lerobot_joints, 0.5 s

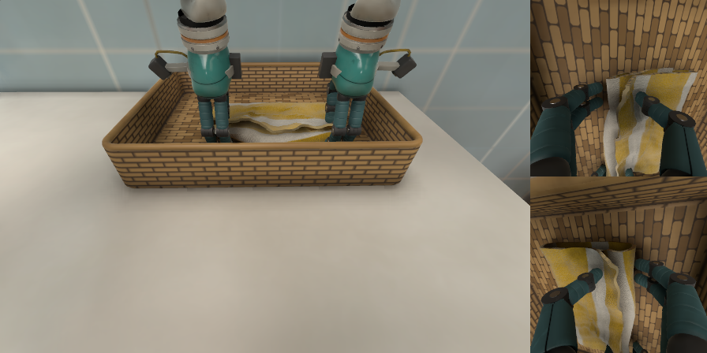R joints 78 40 -76 81 69 -72 -121, 560 -125 38, 23 -1 -97, -97 -2 -23, 44, tips 0 -31 145, 12 30 147, -12 30 147. L joints 78 33 -74 76 -113 76 61, 557 77 37, 22 1 -98, 98 0 22, 44, tips 0 31 146, 12 -30 147, -12 -30 147. Torso joints 485. Base. Head 0 42. Camera 192 0 248, 74 0 -67, 0 -100 0
{"right_j1.pos": 77.9, "right_j2.pos": 40.0, "right_j3.pos": -76.1, "right_j4.pos": 80.5, "right_j5.pos": 69.3, "right_j6.pos": -72.3, "right_j7.pos": -121.5, "right_grip.pos": 35, "right_thumb_x.pos": 0.0, "right_thumb_y.pos": -31.4, "right_thumb_z.pos": 145.4, "right_index_x.pos": 11.5, "right_index_y.pos": 30.3, "right_index_z.pos": 146.7, "right_middle_x.pos": -11.5, "right_middle_y.pos": 30.0, "right_middle_z.pos": 146.8, "left_j1.pos": 78.1, "left_j2.pos": 32.8, "left_j3.pos": -73.7, "left_j4.pos": 76.4, "left_j5.pos": -112.8, "left_j6.pos": 75.5, "left_j7.pos": 61.3, "left_grip.pos": 35, "left_thumb_x.pos": 0.0, "left_thumb_y.pos": 31.4, "left_thumb_z.pos": 145.6, "left_index_x.pos": 11.5, "left_index_y.pos": -30.0, "left_index_z.pos": 146.7, "left_middle_x.pos": -11.5, "left_middle_y.pos": -30.2, "left_middle_z.pos": 146.6, "t1.pos": 485.4, "forward.pos": 0.0, "left.pos": 0.0, "turn_left.pos": 0.0, "pan.pos": 0.0, "tilt.pos": 42.1}

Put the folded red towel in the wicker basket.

{"right_j1.pos": 78.3, "right_j2.pos": 39.4, "right_j3.pos": -75.2, "right_j4.pos": 78.5, "right_j5.pos": 74.6, "right_j6.pos": -75.8, "right_j7.pos": -124.4, "right_grip.pos": 47, "right_thumb_x.pos": 0.0, "right_thumb_y.pos": -39.3, "right_thumb_z.pos": 145.4, "right_index_x.pos": 11.5, "right_index_y.pos": 37.5, "right_index_z.pos": 146.7, "right_middle_x.pos": -11.5, "right_middle_y.pos": 37.3, "right_middle_z.pos": 146.8, "left_j1.pos": 78.6, "left_j2.pos": 32.2, "left_j3.pos": -72.6, "left_j4.pos": 74.4, "left_j5.pos": -107.6, "left_j6.pos": 79.0, "left_j7.pos": 58.5, "left_grip.pos": 47, "left_thumb_x.pos": 0.0, "left_thumb_y.pos": 38.7, "left_thumb_z.pos": 145.6, "left_index_x.pos": 11.5, "left_index_y.pos": -37.7, "left_index_z.pos": 146.7, "left_middle_x.pos": -11.5, "left_middle_y.pos": -37.7, "left_middle_z.pos": 146.5, "t1.pos": 485.4, "forward.pos": -0.1, "left.pos": 0.0, "turn_left.pos": 0.0, "pan.pos": 0.0, "tilt.pos": 42.1}
